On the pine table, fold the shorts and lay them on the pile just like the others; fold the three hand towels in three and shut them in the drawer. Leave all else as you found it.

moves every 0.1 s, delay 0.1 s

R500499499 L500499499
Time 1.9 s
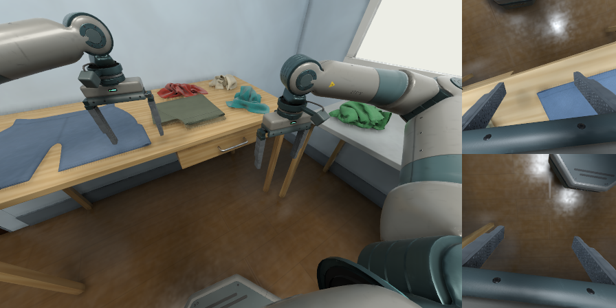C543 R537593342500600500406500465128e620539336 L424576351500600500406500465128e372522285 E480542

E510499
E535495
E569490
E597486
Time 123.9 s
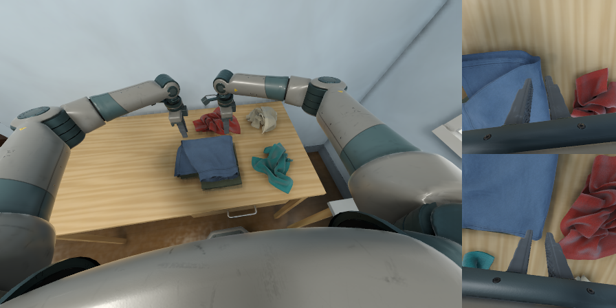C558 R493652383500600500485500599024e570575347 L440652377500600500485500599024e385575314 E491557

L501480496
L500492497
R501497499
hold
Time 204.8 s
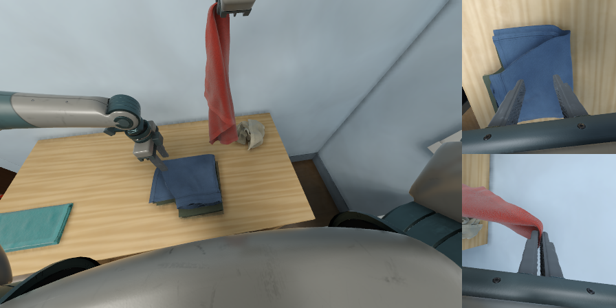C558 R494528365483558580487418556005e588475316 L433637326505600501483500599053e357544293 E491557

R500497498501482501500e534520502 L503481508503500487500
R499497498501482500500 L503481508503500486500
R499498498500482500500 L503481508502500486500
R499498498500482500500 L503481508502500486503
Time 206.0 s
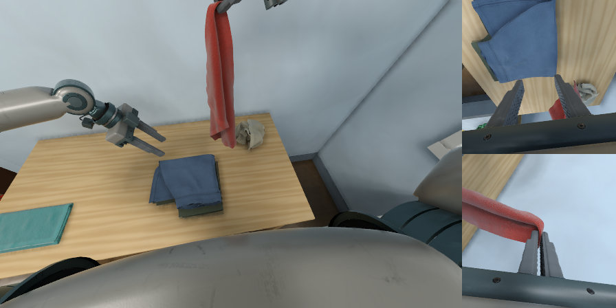C558 R493527364441557557459418540005e616494317 L435620334546588507484501599057e343547271 E491557

R501498496500482501500 L502480508503500486500
R501498497500481501500 L502480508502500486503
R501498496500481500500 L502479508502500487500
R501498496500481500500 L502479508502500487500
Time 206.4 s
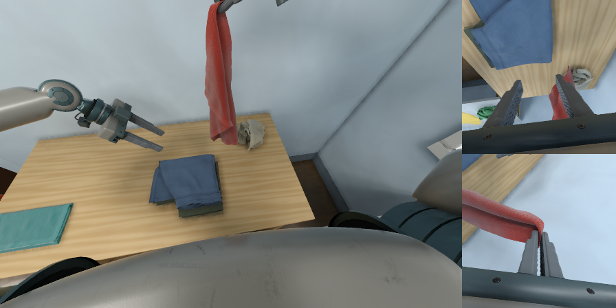C558 R493527363431557544452418531005e621501317 L435614336559580509484501599062e341549266 E491557

R501498496500482500500 L502479507503500486500e497504492
R502498496501482501500e504520507 L502480507503500486503e497505492
R502497496501482501500 L502479507503500486500
R502497496501482501500 L502479507502500486500
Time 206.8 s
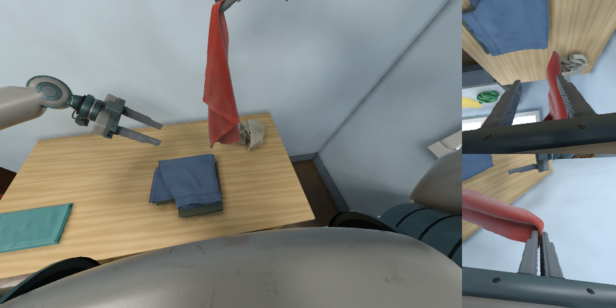C558 R493527362424557530447418521005e624508319 L436608339570571511484500599065e339550263 E491557

R502498495500481500500 L502479507502500486500
R502498495500481500500 L501479507502500486500
R502498495500481500500 L501479507503500487500
R503498495500482500500 L501479507503500487503
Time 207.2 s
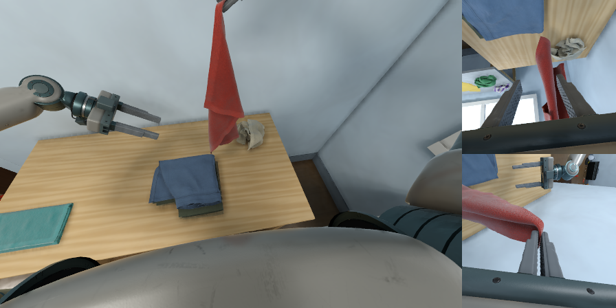C558 R494526361419557515443418510005e624514322 L436602341580559512484500599065e338553260 E491557

R503498495500482500500 L501479507502500487500
R504498495500482501500 L501478507502500486500
R503498495500482501500 L501478507502500486500
R503498496500482501500 L501479507502500487500
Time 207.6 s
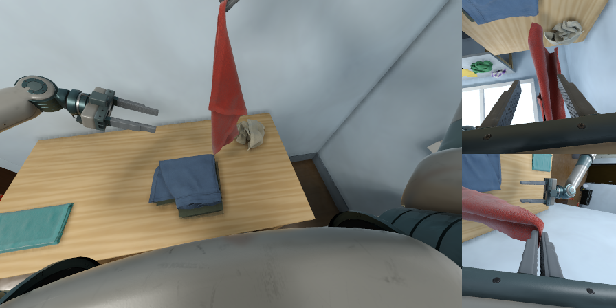C558 R494526360418557499443418499005e621519326 L436595344587547514484500599068e338556259 E491557

R503498496500487500500 L501484505502500490500
hold
hold
hold
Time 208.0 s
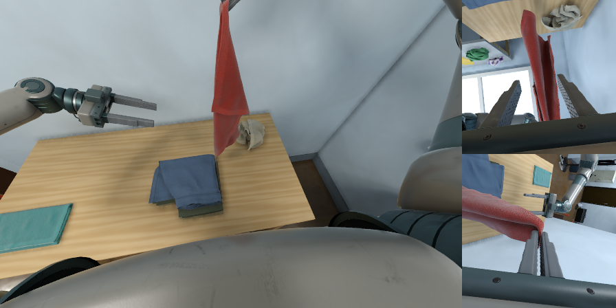C558 R495526359419557488443418492005e618522330 L436591345591538514484500599068e339558258 E491557

hold
R501499499
hold
hold
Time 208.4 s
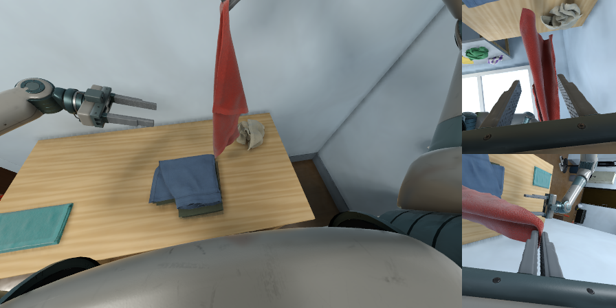C558 R495526359419557488443418491005e618523330 L436591346592537514484500599068e338559259 E491557

R500499500
R500500500 L502499498
hold
L502500499
